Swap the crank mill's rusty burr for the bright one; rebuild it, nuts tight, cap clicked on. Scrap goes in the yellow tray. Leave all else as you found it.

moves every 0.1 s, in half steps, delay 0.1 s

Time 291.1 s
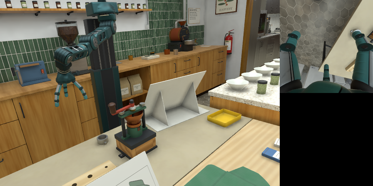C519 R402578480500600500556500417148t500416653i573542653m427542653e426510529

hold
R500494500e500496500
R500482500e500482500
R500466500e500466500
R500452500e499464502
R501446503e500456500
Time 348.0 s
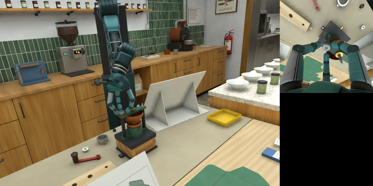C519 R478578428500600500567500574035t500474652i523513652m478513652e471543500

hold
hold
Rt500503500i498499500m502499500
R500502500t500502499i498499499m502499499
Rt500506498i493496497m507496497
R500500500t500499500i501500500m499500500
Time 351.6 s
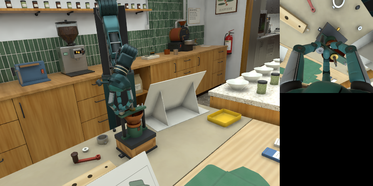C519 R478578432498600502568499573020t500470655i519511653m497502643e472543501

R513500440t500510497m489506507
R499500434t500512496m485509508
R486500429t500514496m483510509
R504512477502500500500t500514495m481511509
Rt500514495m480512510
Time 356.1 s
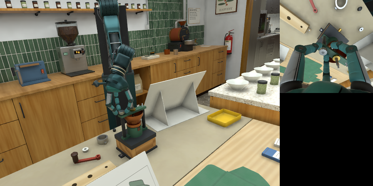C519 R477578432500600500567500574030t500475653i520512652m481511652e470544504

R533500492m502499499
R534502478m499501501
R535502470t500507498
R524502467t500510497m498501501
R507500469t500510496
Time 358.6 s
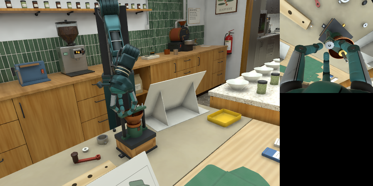C519 R478578424500600501567499574033t500479651i527516655m481511652e472541496

R467502508i489494497
R480502522t500499501i491495497
R496500535i498499500
R507500544i501501501
R515502541i503502501m507496498
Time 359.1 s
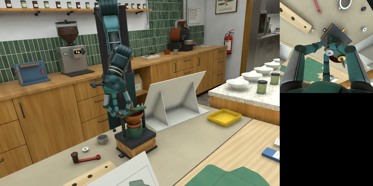C519 R475578430500600500567500575032t500477653i518510652m474515654e470543502

R521502528m509495497
R527500509m508495497
R531502493m503499499
R536502480m499500501
R535502472t500507498m498501501
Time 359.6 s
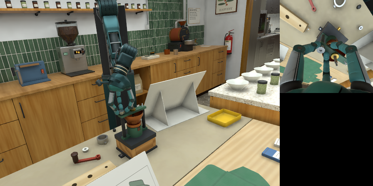C519 R480578429500600500567500574032t500470655i520511653m482510652e472543502

R523502469t500510497
R505502469t500510497
R483498474t500506498
R468498481t500499500
R456500487i495497499
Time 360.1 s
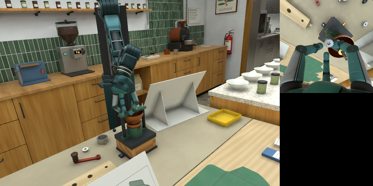C519 R479578425500600501567499575033t500480652i528516655m481511653e473541497

R457502495t500497501i491495497
R467502508i489494497
R480500522i491495497
R496500535i498499499
R507500542i502501500
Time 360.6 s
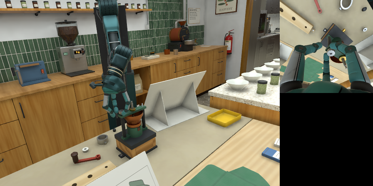C519 R474578426501600500567500574030t500478652i516509651m475515654e470543500

R515502541i503502501m507496497
R521502530m509495497
R527500509m508495497
R531500493m502499499
R536502478m499500500
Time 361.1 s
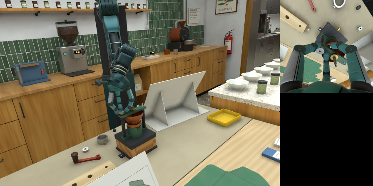C519 R478578432500600500567500574030t500472654i519511652m483510651e471544503

R535502470t500506498m498501501
R523502469t500510497
R505500471t500510497
R483498474
R470498481t500499500
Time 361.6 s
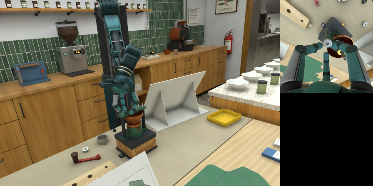C519 R482578425500600501567499575030t500481651i525515654m481511652e473541497

R461500492t500497501
R466502504i491495497
R487502511i490494497
R506500517i492495497
R512498515
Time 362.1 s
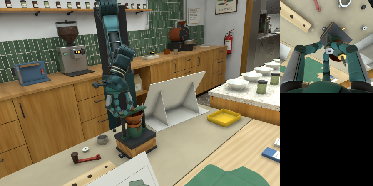C519 R476578426500600501567499575028t500478652i520511652m480511652e471542499

R509498509i495497498
R504500504i497498499
hold
hold
R500500498i499500500
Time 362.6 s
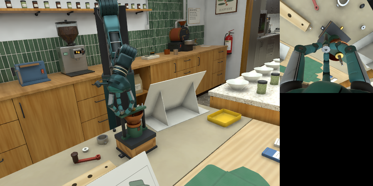C519 R478578428500600501567499575026t500477652i517510651m480511652e471542500

R501500492i501500500
R502500482500504500500
R495500476500506500500
R479500478500506500500
R471502491498506500500
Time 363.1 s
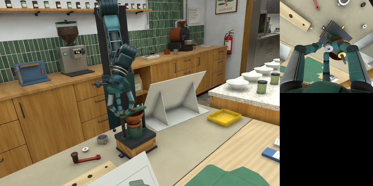C519 R476578425500600501569499573031t500477652i523514653m480511652e472541497

R475502509498506500500
R485502528500506500500i495497499
R498500538i499500500
R511502543502504500500i501501501
R520504540502506502500m509495497
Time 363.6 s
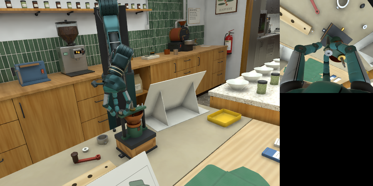C519 R475578430501600500573500569032t500477652i518510652m474515654e470543502

R527502523502506502500m511494497
R533500504502504500500i501501500m508495497
R534500484502504500500m501499500
R535502472500504498500t500504499m498501501
R532502462500504498500t500508498
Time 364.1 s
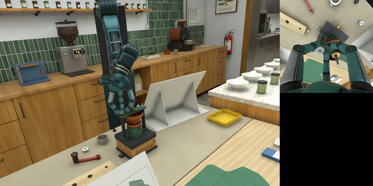C519 R479577430500600500576500565032t500469655i519511652m482510652e473542500

R520504464500504498500t500511497
R498502468500504500500t500511497
R477498476500504500500t500504498
R462498486500504500500t500499500
R449498495498506500500t500497501i496498499
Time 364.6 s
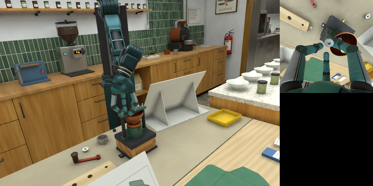C519 R481578424500600501578499562032t500480651i527516655m481511653e474539494

R450500503498506500500t500497501i491495497
R463502514500506500500i489493497
R485502528500504500500i491495497
R502500538500504500500i498499499
R517500542502504502500i501501500
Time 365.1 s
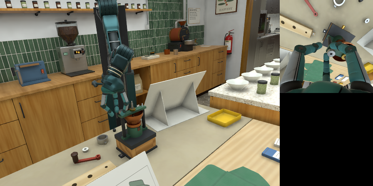C519 R473578427501600499582500557031t500478652i517510651m474515655e471542498

R527502541502504502500m507496497
R529502525502504502500i502501501m510494496
R531500505502506500500m509495497
R532500484502506500500m502499500
R531502470500504500500m499501501
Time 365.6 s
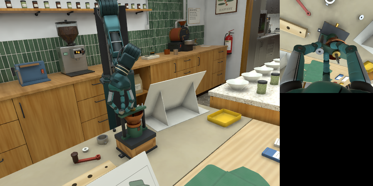C519 R479578432499600501585500552031t500471654i519511652m483510652e474542499

R528502461498502498500t500506498
R520504460500504498500t500511497
R500504466t500512497
R481498474500504500500t500509498
R464498488500506498500t500501500
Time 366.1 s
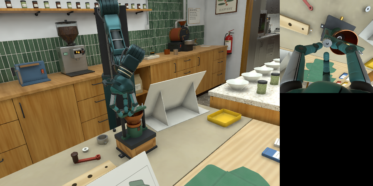C519 R481578423500600501587499550028t500482651i523513654m481511652e475538492

R453498497498506500500t500497501
R449500508498506500500t500496501i494496498
R462500516498506500500i490494497
R483500526500506500500i490494497
R502502534i497498499
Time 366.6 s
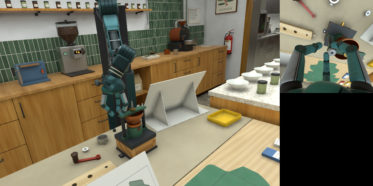C519 R472578426501600500590499544028t500478652i519511652m479512653e472540495

R518502538500504500500i501500500
R528502539502504502500
R531502527502506502500m509495497
R531500507502506500500m509495497
R530500485m504498499
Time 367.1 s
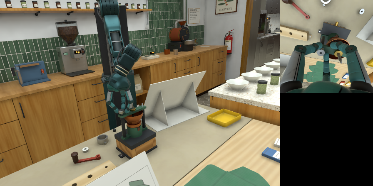C519 R479578433500600500592500540029t500475653i519511652m482511652e474541498

R527502471502504500500m500500501
R520502464500504500500
R506502465t500509497
R492504483t500511497
R482500504t500510497
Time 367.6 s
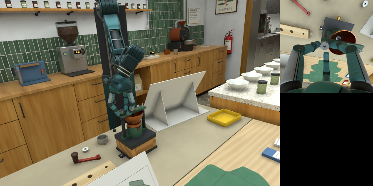C519 R480578426500600501593500538028t500477652i520511652m481511653e476538492

R479498514
hold
R494500505
hold
Rt500501499
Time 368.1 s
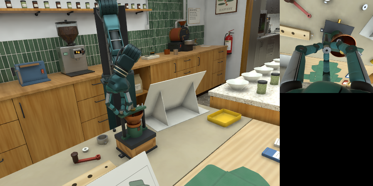C519 R478578428500600501593500538026t500480652i520511652m481511653e474539494

Rt500501500
Rt500501500
Rt500501500
Rt500499500i497498500m504498499
Ri496498500m505497499
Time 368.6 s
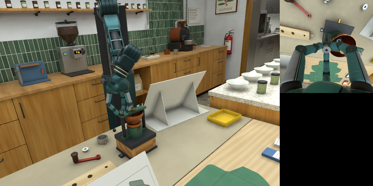C519 R478578428500600501593500538026t500479652i519511652m481511653e474539494

Ri496498500
Ri499500500m501500500
Rt500504498i495497497m505497497
Rt500508497i490494495m510494495
R498500500500490500500t500511496i486492493m514492493
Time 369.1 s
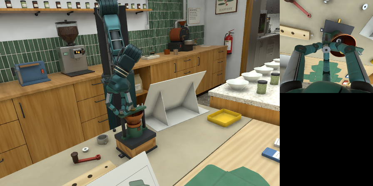C519 R478578428500600501593500538022t500479651i517510652m484509652e474539494

R500500500500458500500
R500498500500430498500
R500496500498438498500
R498492498498460500500
R500492498498472500500
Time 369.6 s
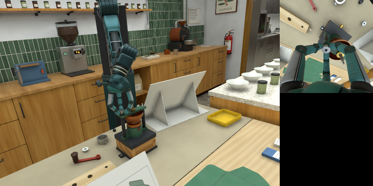C519 R478577428500600501567500574021t500480652i516509652m485509652e472542499

R500494498500478500500
R500496498500488500500
R500498500500496500500
hold
hold
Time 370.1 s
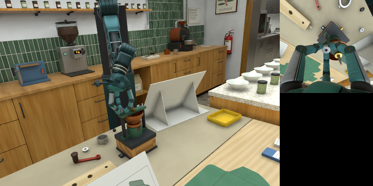C519 R478576428500600500561500579021t500480652i516509652m485509652e471543500

R500484498
R500466500
R497454512
R495456529
R492474553500498500500
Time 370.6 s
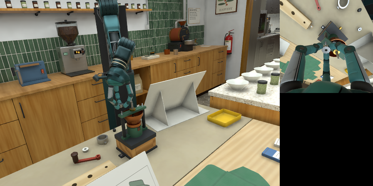C519 R477569430500600500561500579021t500480652i516509652m485509652e471542500

R490498576
R488528590502498500500
R486548592
R487566586502498500500
R488576578500498500500i488494494m513493493
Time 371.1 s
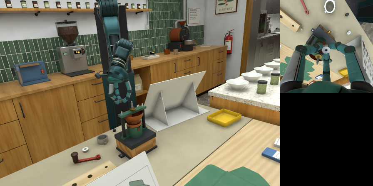C519 R474576451500600500560500580020t500480652i516509652m485509652e466549520

R491586567500498500500
R492592559500498500500
R493598549502496500500
R492602541
R496604533
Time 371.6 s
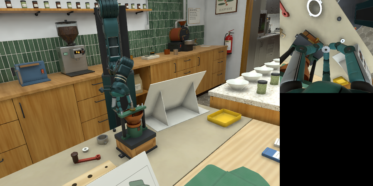C519 R472600466500600501558499581020t500480652i516509652m485509652e459551540

R497606525498498500500
R498600514
R499586508
R500562502
R500542500
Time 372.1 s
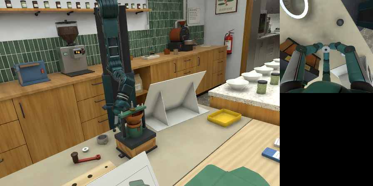C519 R472625469500600501557499582020t500480652i516509652m485509652e458551543

R500528500i489495495
R500520500
R500512500
hold
hold
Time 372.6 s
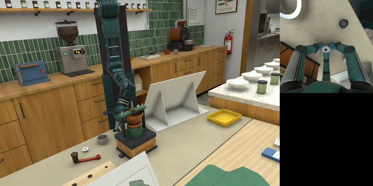C519 R472628469500600500557500582020t500480652i516509652m485509652e458551542

R500498500
Rt500495499i503502499m497502499
Rt500492501
Rt500490503
Rt500490502i503502499m497502499
Rt500490502i504502500m496502500
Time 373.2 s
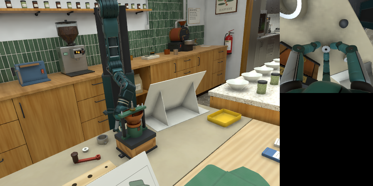C519 R472628469500600500557500582034t500468654i519511650m481511651e458551542

Rt500490502i505503501m495503501
Rt500490501i506503501m494503501
Rt500489501i506503501m494503501
Rt500489501i506503501m495503501
Rt500489500i506503501m495503501
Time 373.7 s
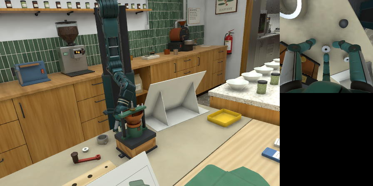C519 R472628469500600500557500582054t500453656i526515652m474515652e458551542

Rt500489500m496503501
Rt500489499m497502500
Rt500489499
Rt500477497
R500494500t500481497
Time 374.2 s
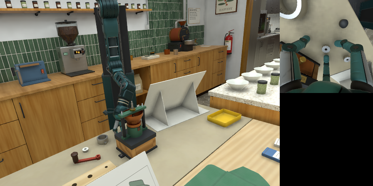C519 R472628469500600500557500582073t500434655i530517652m470517652e458551542

R500486500t500485497
R500478500t500494499
R500468500
R500444498500502500500
R502420496500504500500
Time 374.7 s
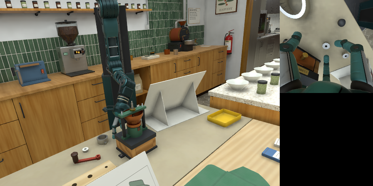C519 R472621469500600500558500582084t500419652i530517652m470517652e457551544

R503404490500508500500
R506396483502510500500
R507396475502510500500
R511398469500510500500
R514400462500512500500
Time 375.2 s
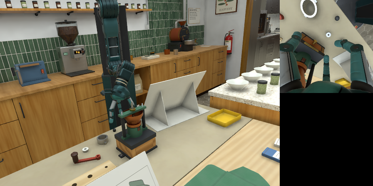C519 R473595465500600500564500577084t500419653i530517652m470517652e460551538

R517402456502512500500
R520406447502512500500
R523412439500512500500
R529422432500512500500
R532430428502510500500
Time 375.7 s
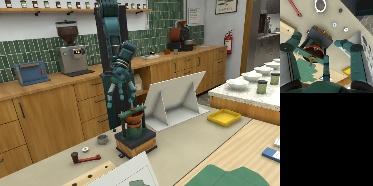C519 R479571451501600500572500569084t500419653i530517652m470517652e469548515

R534446428502510500500
R535464430500508500500
R528492447
R518520466498504500500
R508548485
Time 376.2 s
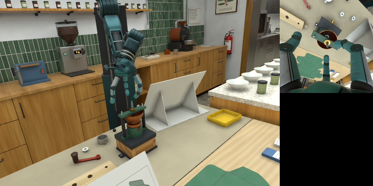C519 R486566436500600500576499565084t500419653i530517652m470517652e477541499

R502566496500500500500
R500568502
R500558500
R500542500
R500530500
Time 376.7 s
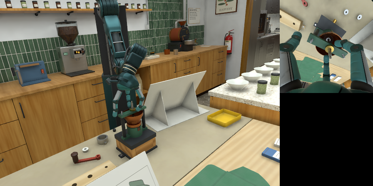C519 R487580435500600501576499565084t500419653i530517652m470517652e475543503

hold
hold
R500500500
hold
Ri491495500m509495500
Ri490494503m510494503
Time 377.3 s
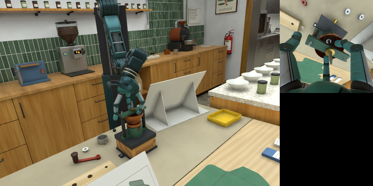C519 R487582435500600500576499565078t500419653i527515653m473515653e475544504

Ri490494502m510494502
Ri490494502m510494502
Ri487492498m513492498
Ri487493499m513493499
Ri485492497m515491497
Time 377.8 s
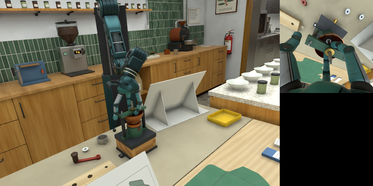C519 R487582435501600500576499565068t500419653i520512657m480511657e475544504

Ri485491496m516491495
hold
hold
R498492500
R498476500
R500454498
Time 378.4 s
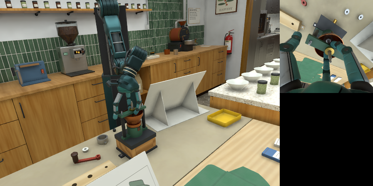C519 R487580435501600501576499565068t500419653i520512659m481511658e475544504

R500436498
R500424500
R498430502
R497450512
R493474525500498500500
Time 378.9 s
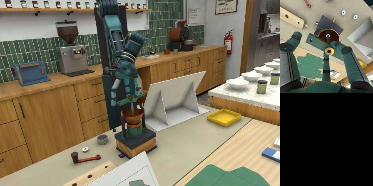C519 R486563437501600500576500565068t500419653i520512659m481511658e477541499

R489504543500496500500
R484530558500494500500
R481552568500492500500
R480564573500490500500
R482576572502490500500
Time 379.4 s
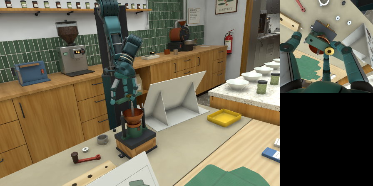C519 R482572450500600500572500569068t500419653i520512659m481511658e471548515

R483580568502488500500
R483582562500488500500
R484584560500488500500
R484588556500488500500
R486592552500488500500
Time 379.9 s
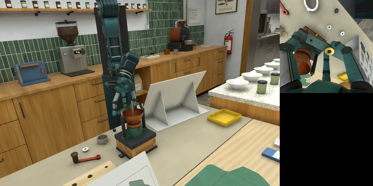C519 R478597468500600500564500577068t500419653i520512659m481511658e460551537

R489594545500490500500
R490594539500490500500
R493590527500492500500
R496580517498494500500
R499560506
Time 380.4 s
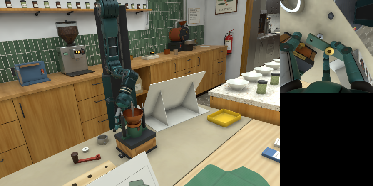C519 R476619475500600500558500582068t500419653i520512659m481511658e455550546

R498542502
R500528500
R500520500
hold
hold
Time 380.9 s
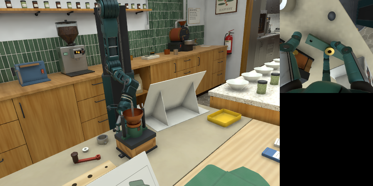C519 R476625476500600500558500582068t500419653i520512659m481511658e455550546

hold
hold
Ri514508500m487508500
Ri510506498m490506498
Ri510506498m490506498
R500502500i510506497m490506497
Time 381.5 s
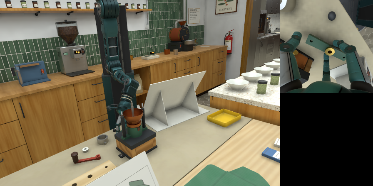C519 R476625476500600500558500582082t500419653i530517657m472516656e455550546

Ri507504497m492505497
Ri504502497
Rm498501498
Ri500500498
Rm500500499
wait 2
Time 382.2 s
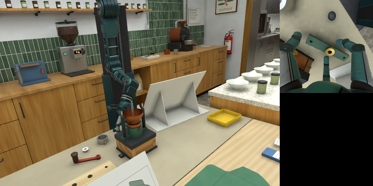C519 R476625475500600500558500582091t500419653i534520653m465520653e455550546

R500492500t500511501i515509500m485509500
R500484500t500519500i520511500m481511500
R500472500
R500460498500498500500
R502436496500496500500
R503412490502494500500
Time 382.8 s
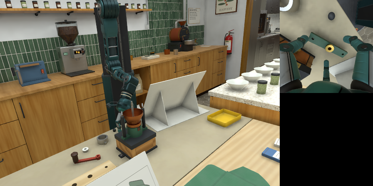C519 R476618475500600499557501582107t500438653i553531653m447531653e454550547

R506398479502490500500
R510394467500488500500
R513398456500488500500
R516400446502486500500
R519406438502486500500
